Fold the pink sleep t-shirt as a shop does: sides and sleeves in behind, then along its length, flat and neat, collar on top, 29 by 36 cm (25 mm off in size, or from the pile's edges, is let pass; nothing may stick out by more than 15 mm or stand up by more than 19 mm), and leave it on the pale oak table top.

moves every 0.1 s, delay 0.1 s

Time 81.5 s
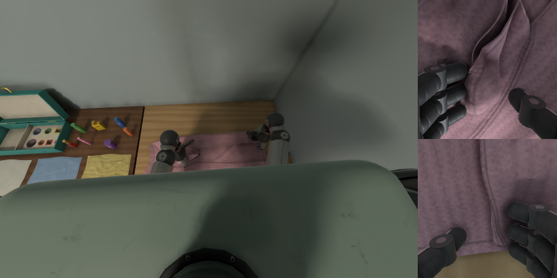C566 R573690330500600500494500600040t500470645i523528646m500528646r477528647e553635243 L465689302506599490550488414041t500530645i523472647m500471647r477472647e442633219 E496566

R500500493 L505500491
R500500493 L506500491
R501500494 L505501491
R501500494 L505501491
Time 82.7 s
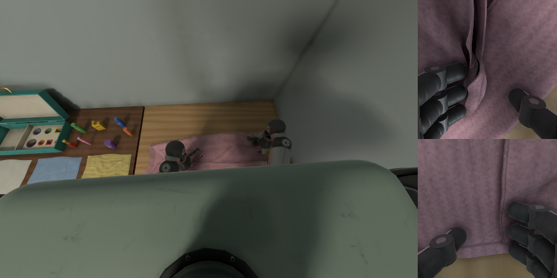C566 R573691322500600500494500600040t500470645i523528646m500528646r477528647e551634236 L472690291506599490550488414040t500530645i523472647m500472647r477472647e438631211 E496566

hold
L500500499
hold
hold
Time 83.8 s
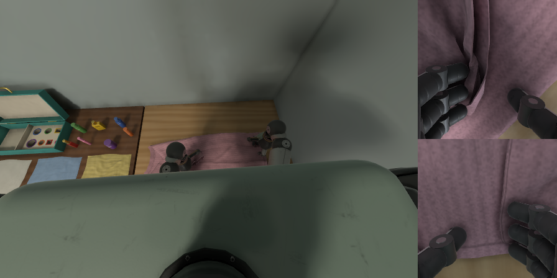C566 R573691322500600500494500600040t500470645i523528646m500528646r477528647e551634236 L472690291506599490550488414035t500528645i523475647m500475647r477475647e438631211 E496566

L499500501t500496500i500505500m500505500r500505500
L498500501t500496500i500505500m500505500r500505500
L498499501t500496500i500505500m500505500r500505500
L499499501501500501500t500496500i500505500m500505500r500505500
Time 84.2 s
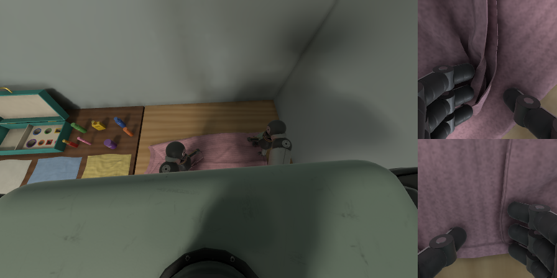C566 R573691322500600500494500600040t500470645i523528646m500528646r477528647e551634236 L471690292506599490550489414025t500523645i523480647m500481647r477480646e438631212 E496566

L499499501t500496500i500505500m500505500r500505500
L499499501t500496500i500505500m500505500r500505500
L499499501t500496500i500505500m500505500r500505500
L499499501501500500500t500496500i500506500m500506500r500505500
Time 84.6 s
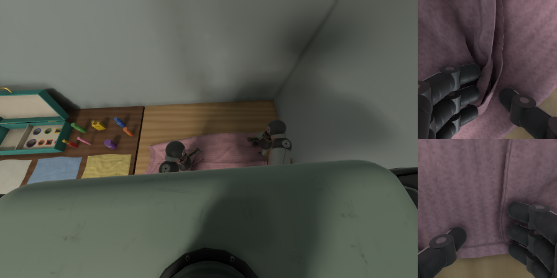C566 R573691322500600500494500600040t500470645i523528646m500528646r477528647e551634236 L471690292505600491550490414017t500520645i523485647m500485647r477485647e437631212 E496566

L499499501t500496500i500506500m500506500r500505500
L498500501t500496500i500506500m500506500r500505500
Lt500496501i500506500m500506500r500505500
Lt500496501i500506500m500506500r500505500
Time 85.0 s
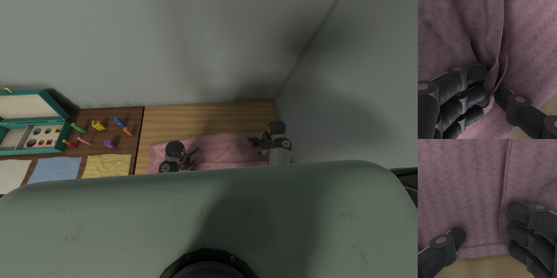C566 R573691322500600500494500600040t500470645i523528646m500528646r477528647e551634236 L470690293505600492550491414006t500516645i523491647m500492647r477491647e437631213 E496566

L500499499t500496500i500506499m500506499r500505500
Lt500494500i500506500m500506500r500505500
Lt500493499m500505499r500505500
Li500503500
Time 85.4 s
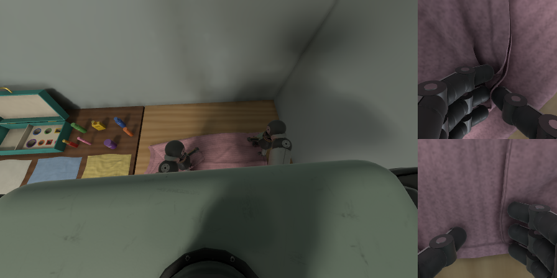C566 R573691322500600500494500600040t500470645i523528646m500528646r477528647e551634236 L470690293505600492550491414000t500513646i523498647m500495648r477497647e437631213 E496566

Lt500492497i500504498m500508497r500503499
Lt500483492i500508496m500513494r500507496
Lt500475486i500512494m500517492r500511494
Lt500474485i500511494m500519491r500511494
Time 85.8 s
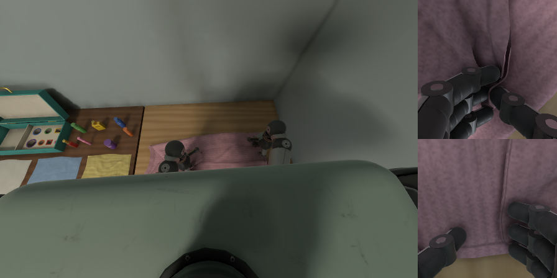C566 R573691322500600500494500600040t500470645i523528646m500528646r477528647e551634236 L470690293505600492550491414000t500509645i523505644m500493649r477504644e437631213 E496566

Li500507496
Lt500481488r500503498
Lt500482489
hold
Lr500500501
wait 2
L500494502503501502500
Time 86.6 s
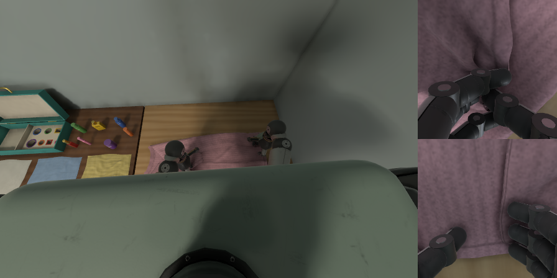C566 R573691322500600500494500600040t500470645i523528646m500528646r477528647e551634236 L470690293505600492550491414000t500504643i523512641m500492650r477510641e437631213 E496566

L499487505505501503500
L498484506506502503500
L498483507507503504500
L498483509507503504500
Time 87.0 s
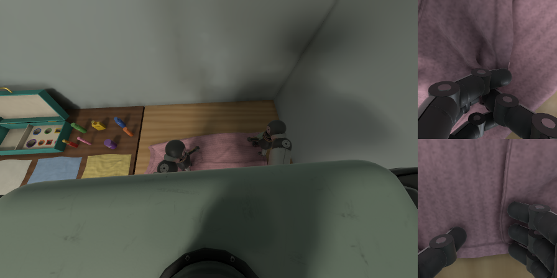C566 R573691322500600500494500600040t500470645i523528646m500528646r477528647e551634236 L470685295501600498549498413000t500504643i523512641m500492650r477510641e430631215 E496566

L498483511507503503500
L498481512507504503500
L497480512506504503500
L496480514506504503500
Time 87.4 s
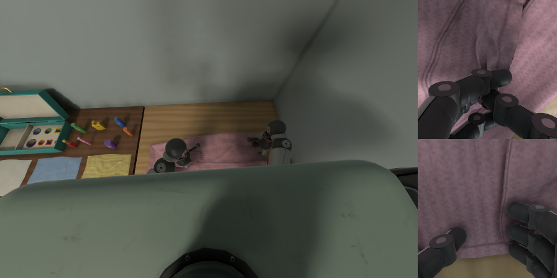C566 R573691322500600500494500600040t500470645i523528646m500528646r477528647e551634236 L469678301496599509544510411000t500504643i523512640m500492650r477510641e420631222 E496566

L496480515507506503500
L495479517508507503500
L495479518507507503500
L495480520506507502500
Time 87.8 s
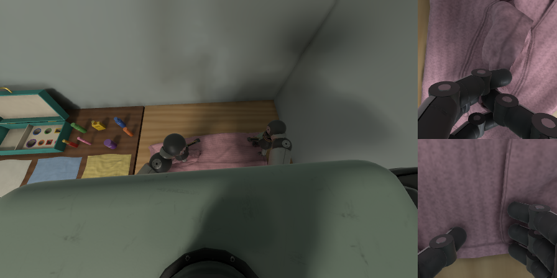C566 R573691322500600500494500600040t500470645i523528646m500528646r477528647e551634236 L467668309492597521534523409000t500504643i523512640m500491650r477510641e414630230 E496566

L494481522506507502500
L494483523505508501500
L493484524504508501500
L494485525503507501500
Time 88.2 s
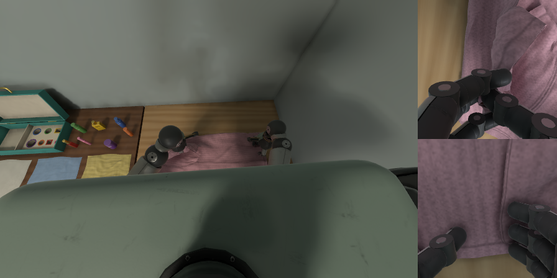C566 R574691322500600500494500600040t500470645i523528646m500528646r477528647e551634236 L464660319493595530523531408000t500503643i523512640m500491650r477510641e417631234 E496566

L494485527502507501500
L493486528501508500500
L493487529502508500500
L493491528502508501500
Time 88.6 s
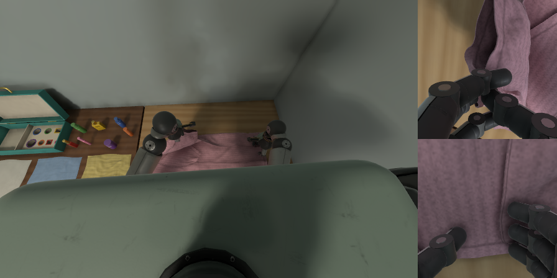C566 R573691322500600500494500600040t500470645i523528646m500528646r477528647e551634236 L461654332496594533512533406000t500503643i523512640m500491650r477510641e427634239 E496566

L493493528501508501500
L493496527500507500500
L494498526500506500500
L494500525500506500500
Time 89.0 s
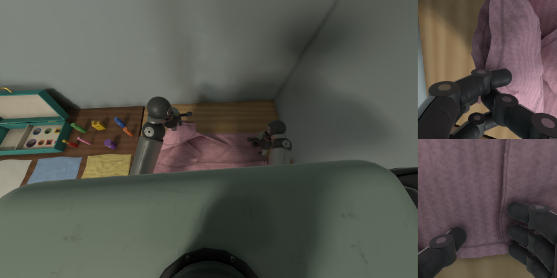C566 R573691322500600500494500600040t500470645i523528646m500528646r477528647e551634236 L459651343499594533502533406000t500503643i523512640m500491650r477510641e435634245 E496566

L494501525499506500500
L495503523498505500500
L496504521497505501500
L496505520497505501500
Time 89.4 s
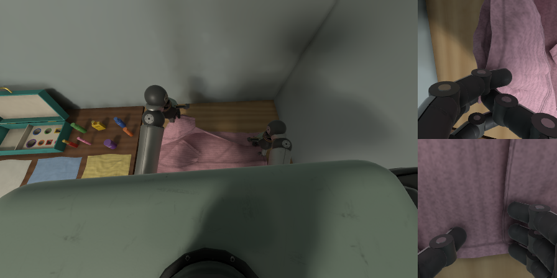C566 R573691322500600500494500600040t500470645i523528646m500528646r477528647e551634235 L457652354503595531494531405000t500503642i523512640m500491650r477510641e443633254 E496566

L496505519497505500500
L496506518497504500500
L496505516497503501500
L498503509498502501500
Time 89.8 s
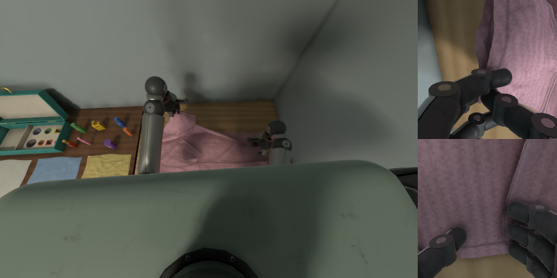C566 R573691322500600500494500600040t500470645i523528646m500528646r477528647e551634235 L455655363504597526487526404000t500503642i523512640m500491650r477510641e446631263 E496566

hold
hold
hold
L499499499
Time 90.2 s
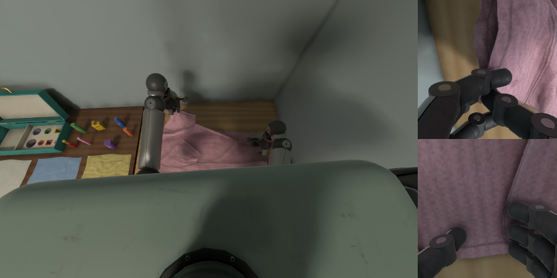C566 R573691322500600500494500600040t500470645i523528646m500528646r477528647e551634235 L455656365504597524485524404000t500503642i523512640m500491650r477510641e446630266 E496566

hold
L499500500
hold
L499499499
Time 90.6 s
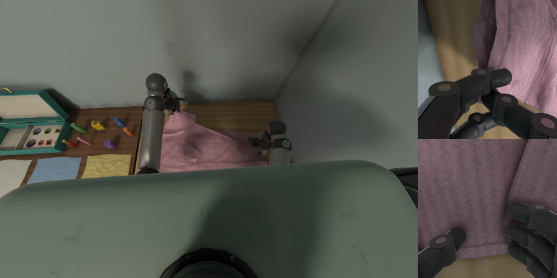C566 R573691322500600500494500600040t500470645i523528646m500528646r477528647e551634235 L455656365504597524485524404000t500503642i523512640m500491650r477510641e446630266 E496566

hold
hold
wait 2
L499506499500499500500
L499513498501498500500
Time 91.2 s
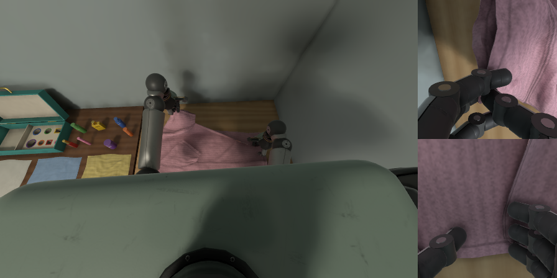C566 R573691322500600500494500600040t500470645i523528646m500528646r477528647e551634235 L454656366504597524485524404000t500503642i523512640m500491650r477510641e446630266 E496566

L499517497501498500500
L499516497501497499500
L499517496501497499500
L499517495502497500500
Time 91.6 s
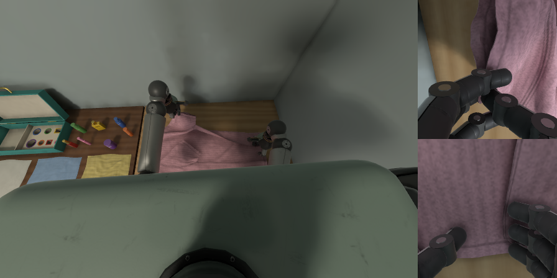C566 R573691322500600500494500600040t500470645i523528646m500528646r477528647e551634235 L454664365503597525490525404000t500503642i523512640m500491650r477510641e445631263 E496566

L499516494502496500500
L499515493503495500500
L499513490503495500500
L499513486503494500500
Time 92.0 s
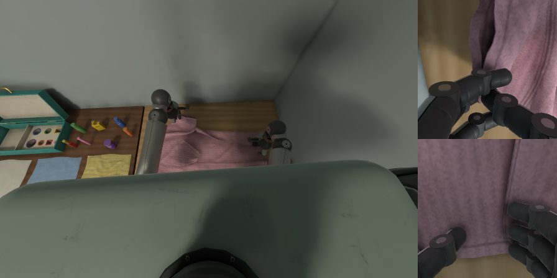C566 R573691322500600500494500600040t500470645i523528646m500528646r477528647e551634235 L454671362501596528496528404000t500503642i523512640m500491650r477510641e443632258 E496566

L499512482504493500500
L500512479505493500500
L500510478505493500500
L500509477505493500500
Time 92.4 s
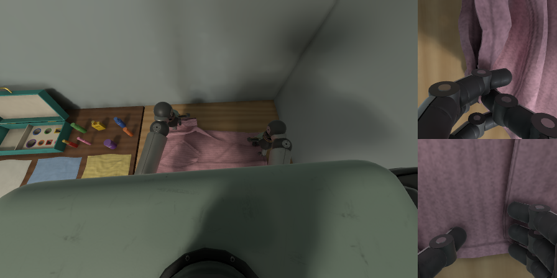C566 R573691322500600500494500600040t500470645i523528646m500528646r477528647e551634235 L453677355498594534505534406000t500503642i523512640m500491650r477510641e437634248 E496566

L500506477504492500500
L501505477504492501500
L502504477504492501500
L502504477504492501500
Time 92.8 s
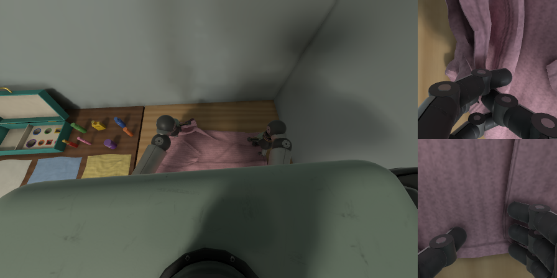C566 R573691322500600500494500600040t500470645i523528646m500528646r477528647e551634236 L453680344492591540517541411000t500503642i523512640m500491650r477510641e422633239 E496566

L502503476503492500500
L502502476503492500500
L503502476503493501500
L502503477502493501500
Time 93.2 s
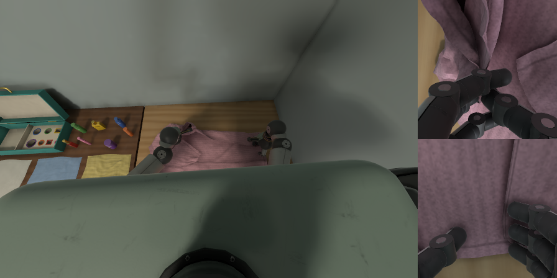C566 R573691322500600500494500600040t500470645i523528646m500528646r477528647e551634236 L454681335487589544526546415000t500503642i523512640m500491650r477510641e410629239 E496566

L502503477501493500500
L503503478501494500500
L503502479501495501500
L503502479500495501500
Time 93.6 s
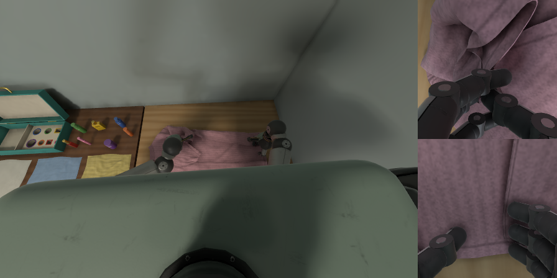C566 R574691322500600500494500600040t500470645i523528646m500528646r477528647e551634236 L454683326482588545534548419000t500503642i523512640m500491650r477510641e397622249 E496566

L503503479500495500500
L503503479500495500500
L502502481500495501500
L502501483500496501500
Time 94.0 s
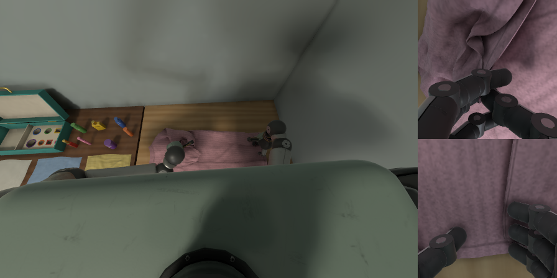C566 R574691322500600500494500600040t500470645i523528646m500528646r477528647e551634236 L455684317477587544541550423000t500503642i523512640m500491650r477510641e391612268 E496566

L503501483500497500500
L502501484500497500500
L501500490
hold
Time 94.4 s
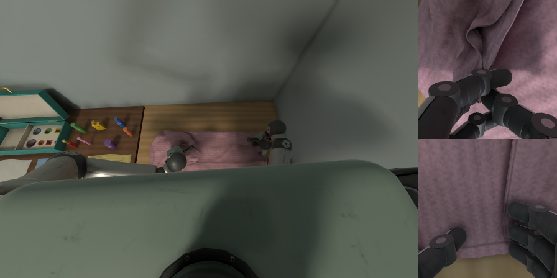C566 R574691322500600500494500600040t500470645i523528646m500528646r477528647e551634236 L455684312475586544544550425000t500503642i523512640m500491650r477510641e392608275 E496566

hold
hold
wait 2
L501499499
L502499499
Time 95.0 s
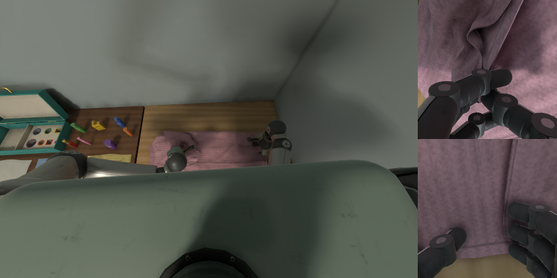C566 R574691322500600500494500600040t500470645i523528646m500528646r477528647e551634236 L455684311475587543544550425000t500503642i523512640m500491650r477510641e392608276 E496566

hold
hold
hold
L500500496
L499500494499500500500
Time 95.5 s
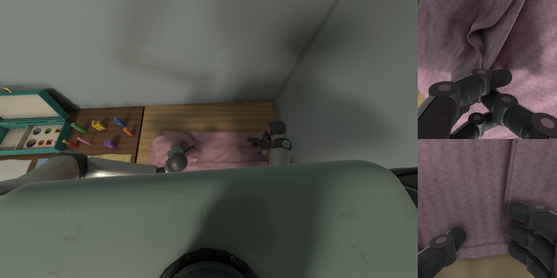C566 R574691322500600500494500600040t500470645i523528646m500528646r477528647e551634236 L456684311475587543544550425000t500503642i523512640m500491650r477510641e392608276 E496566

L499500493
L499501491499500499500
L500500490499500499500
L500500489
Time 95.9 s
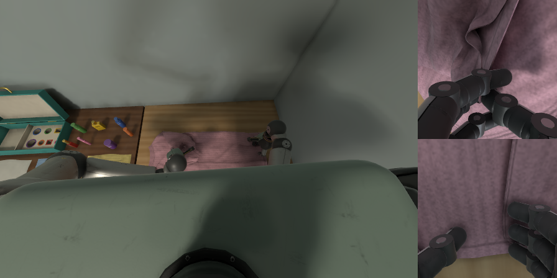C566 R574691322500600500494500600040t500470645i523528646m500528646r477528647e551634236 L455685309476587542544549425000t500503642i523512640m500491650r477510641e391608275 E496566

L499501489499500499500
L499501489498500499500
L499501489498499499500
L499501489
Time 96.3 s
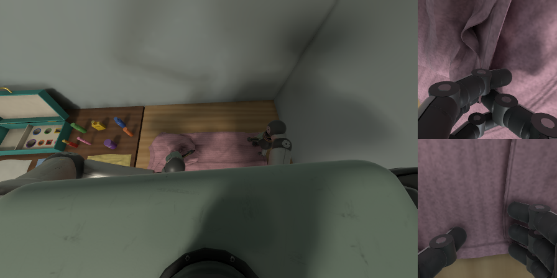C566 R574691322500600500494500600040t500470645i523528646m500528646r477528647e551634236 L455686304477588540545547424000t500503642i523512640m500491650r477510641e390608274 E496566

L500501490499500500500
L500500491499500499500
L500500492499500499500
L499500494499500500500
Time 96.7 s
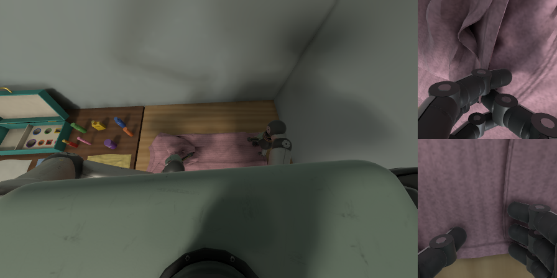C566 R573691322500600500494500600040t500470645i523528646m500528646r477528647e551634236 L454686300478590538546544423000t500503642i523512640m500491650r477510641e389607273 E496566

L500500496
hold
hold
hold
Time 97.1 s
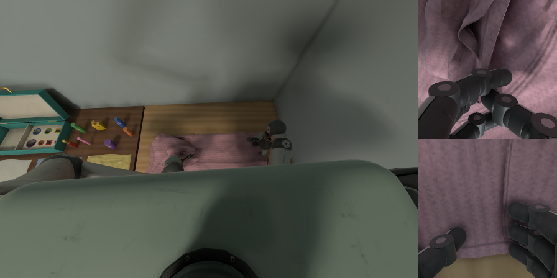C566 R574691322500600500494500600040t500470645i523528646m500528646r477528647e551634236 L454687299478590538546544423000t500503642i523512640m500491650r477510641e389607273 E496566

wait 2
L502499497
L504499496499500499500
L505499497
L505500495499499499500
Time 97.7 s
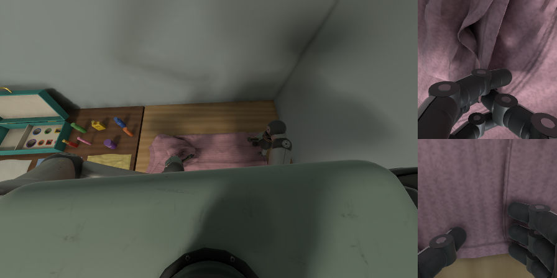C566 R574691322500600500494500600040t500470645i523528646m500528646r477528647e551634236 L455686298478590537546543422000t500503642i523512640m500491650r477510641e390608273 E496566

L506500495499499499500
L507500495498499499500
L507500495498499499500
L506500494
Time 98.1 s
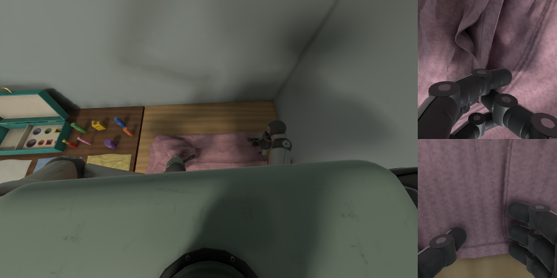C566 R574691322500600500494500600040t500470645i523528646m500528646r477528647e551634236 L458687297479592534548540422000t500503642i523512640m500491650r477510641e391610271 E496566

L506500495499499499500
L507499496
L505500496499499499500
L504500497499499500500
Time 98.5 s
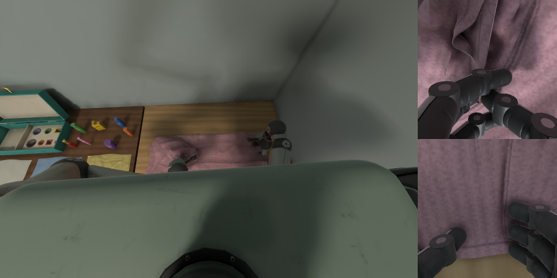C566 R574691322500600500494500600040t500470645i523528646m500528646r477528647e551634236 L460687295480592533549539422000t500503642i523512640m500491650r477510641e393611271 E496566

L502500497499499500500
hold
L500499499
hold
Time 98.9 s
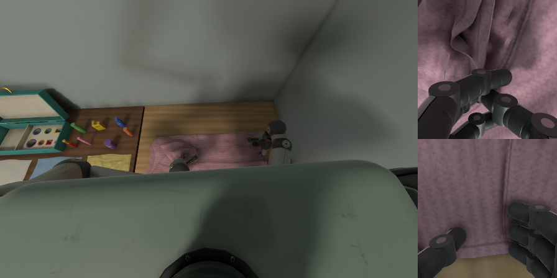C566 R574691322500600500494500600040t500470645i523528646m500528646r477528647e551634236 L461687294480593531550537422000t500503642i523512640m500491650r477510641e393612271 E496566

hold
R500498499 Lt500484490i500499500
R500495500 L500499499499500499500t500493495i500490503m500512493r500491502
R500494500 L501499499498500498500t500512501i500474506m500494496r500474505
R500493500 L500499498497500498500t500523503i500469506m500487498r500469505
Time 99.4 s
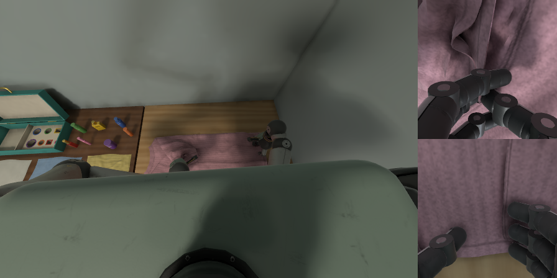C566 R573690322500600500494500600040t500470645i523528646m500528646r477528647e550634236 L461687294481593530550536421000t500502642i523508642m500490649r477507642e393614267 E496566

R500492501 L500499499497500498500t500527503i500469503m500482497r500476503
R500493501 L500499500497500498500t500523502i500480501m500484499r500483501
R500494501 L501499500497500498500t500512500i500488500m500491499r500488500
R500495500 L501499500497500498500t500505500
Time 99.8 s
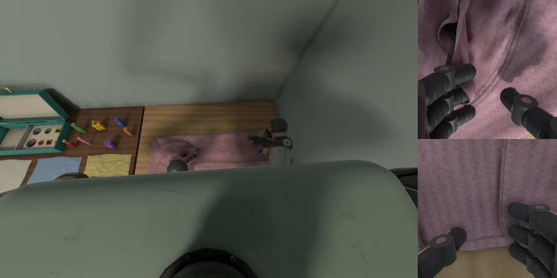C566 R574687323500600500495500600040t500470645i523528646m500528646r477528647e549634237 L461687294484595526551531420032t500525645i523477646m500476646r477480646e393617259 E496566

R500496501 L500499500497500498500
R500497502 L499500499497500498500
R499498503 L500500499497500498500
R499498504e497500508 L501499499497500498500
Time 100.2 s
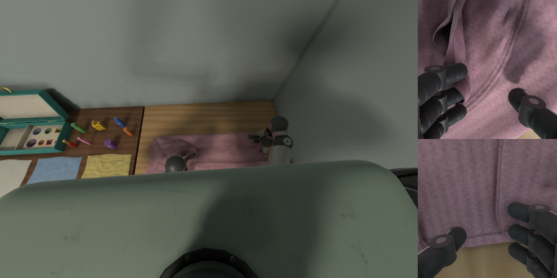C566 R573685324500600500495500600040t500470645i523528646m500528646r477528647e549634238 L461687294487597521552525418040t500530645i523472646m500472646r477472646e396621249 E496566

R499497505e497500509 L500499500497500498500
R499497506e500500507 L499499500498500498500
R500497505e502501506 L500499499498500499500
R499497505e501501506 L500499499499500499500e504503491
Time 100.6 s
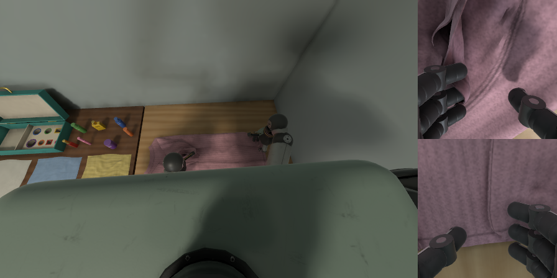C566 R573685326500600500495500600040t500470645i523528646m500528646r477528647e548634241 L461687294490598516553519417040t500530645i523472646m500472646r477472646e399624242 E496566

R499497506e501500507 L499497500499501499500e501501493
R499497506e502500507 L499494500500502500500e497498499
R499497506e502500506 L498491501500504500500e494496504
R499497506e501500506 L498490500500504500500e493496505
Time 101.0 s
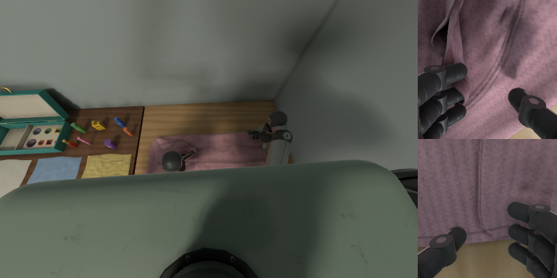C566 R573683329500600500494500600040t500470645i523528646m500528646r477528647e549634244 L461686294491598515551517416040t500530645i523472646m500472646r477472646e399624240 E496566

R499497505e501500505 L498489501500504500500e493496504
R499497504e501500505 L498489501500504500500
R500498503e501500504 L498491500500503500500
R500498502e501500503 L499492500500503500500
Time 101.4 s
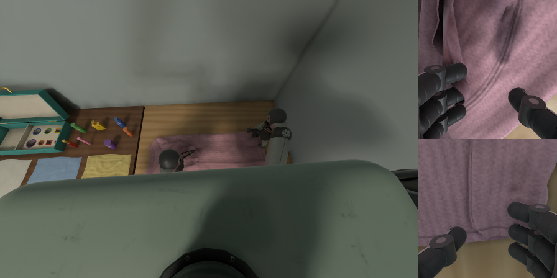C566 R572682332500600500494500600040t500470645i523528646m500528646r477528647e549634246 L460681295492599515545517413040t500530645i523472646m500472646r477472646e396622242 E496566

hold
R500499500
hold
hold
L501500498t500502500i500497500m500497500r500498500
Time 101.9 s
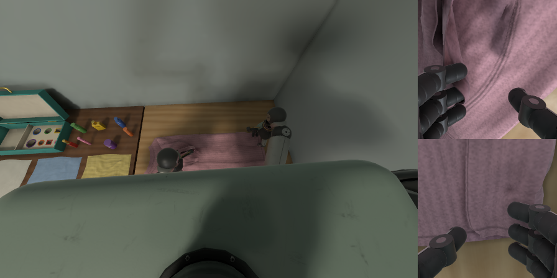C566 R572682332500600500494500600040t500470645i523528646m500528646r477528647e549634247 L460679295492599515544517412040t500530645i523472646m500472646r477472646e395622243 E496566

L502501497499499499500t500506500i500494500m500494500r500494500
L502502496t500509500i500491500m500491500r500491500
L503502495498499499500t500511500i500489500m500489500r500489500
L503503495498499499500t500512500i500488500m500488500r500488500
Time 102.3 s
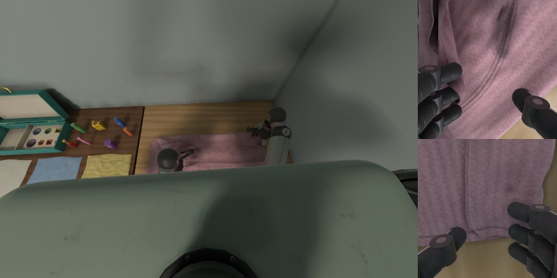C566 R572682332500600500494500600040t500470645i523528646m500528646r477528647e549634247 L461680294494599513545515412055t500537645i523464646m500464646r477464646e397623241 E496566

L503503495498500499500t500513500i500488500m500488500r500488500
L503503495498500499500t500513500i500488500m500488500r500488500
L504504494497499499500t500513500i500488500m500488500r500488500
L504504494497499498500t500513500i500488500m500489500r500488500
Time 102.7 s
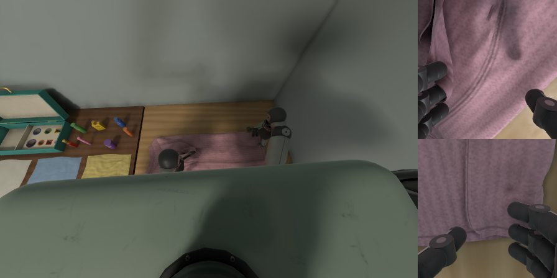C566 R572682332500600500494500600040t500470645i523528646m500528646r477528647e549634247 L462682292495599510545511412079t500549645i523452647m500452647r477452646e399624239 E496566

L504504494497499498500m500492500
L505504493497499499500
L504504493497498499500
L504504493497499498500
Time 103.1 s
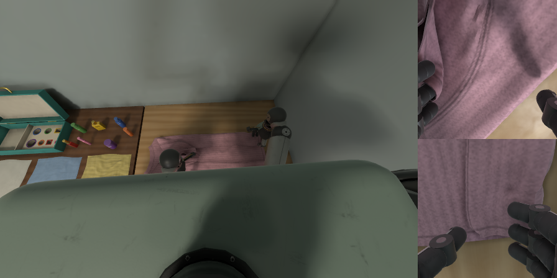C566 R572682332500600500494500600040t500470645i523528646m500528646r477528647e549634247 L464684290497600505547506412098t500559645i523442647m500442647r477442646e402626236 E496566

L504504493497499498500
L504504494498499499500
L504504494498499499500e509503490
L503503495498499499500e510503488
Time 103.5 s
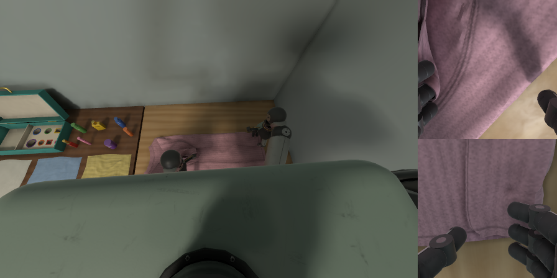C566 R572682332500600500494500600040t500470645i523528646m500528646r477528647e549634247 L465686287500600501549501413100t500559645i523442647m500442647r477442646e406627233 E496566

L503503495497499498500e510503488
L503503495e509503492
L503503495498499499500e506502495
L502502497
